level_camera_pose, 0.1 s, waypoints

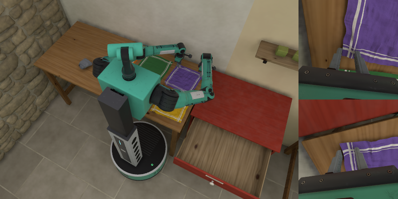R 414 1555 1206, 0 100 -1, -52 -1 -85, 31. L 219 1556 1320, 0 100 0, -53 0 -85, 31. Base. Camera 2385, -3 85 52, 100 4 0
R603889552500600499448499415031 L555889580500600500447500415031 B500500500

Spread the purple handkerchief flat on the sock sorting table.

R603890551500600499448499414031 L555890580
